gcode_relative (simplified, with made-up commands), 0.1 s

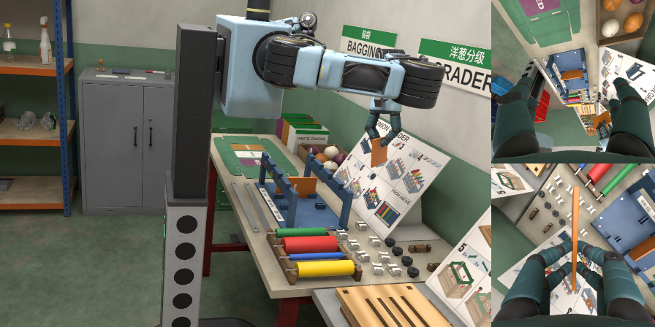R 428 -85 285, 2 -19 -98, -73 67 -14, 0, tips 19 -6 131, 19 9 131, -19 9 131, -19 -7 130. L 334 370 360, -8 -38 -92, 98 -21 0, 112, tips 19 66 131, 19 -66 131, -19 -66 131, -19 66 131. Base. Camera -218 -1153 620, 22 91 -35, 98 -20 10

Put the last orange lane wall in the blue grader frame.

T1 G91 G1 X-18.0 Y20.3 Z-5.8 A-1.5 B-1.7 C-5.7 S0.0
